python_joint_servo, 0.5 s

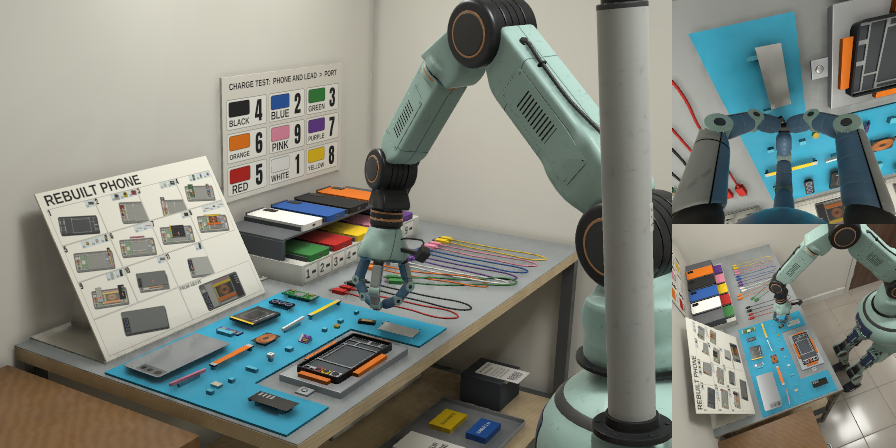R joints 21 35 101 15 42 -81, 458 -151 37, -1 14 -99, 66 75 10, 9, tips 0 -13 133, 11 6 133, -11 6 133. Torso joints 290. Base. Camera -320 1192 614, 53 -81 -26, -84 -55 1
arm.servo_j([0.371, 0.615, 1.765, 0.257, 0.729, -1.420])
arm.gripper.move(0.009)
arm.move_thumb(0.000, -0.013, 0.133)
arm.move_index(0.011, 0.006, 0.133)
arm.move_middle(-0.011, 0.006, 0.133)
torso.move(0.290)
base.move(0.000, 0.000, 0.000)

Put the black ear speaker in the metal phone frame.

arm.servo_j([0.178, 0.528, 1.958, 0.480, 0.578, -1.538])
arm.gripper.move(0.000)
arm.move_thumb(0.000, -0.010, 0.131)
arm.move_index(0.007, 0.003, 0.130)
arm.move_middle(-0.008, 0.005, 0.130)
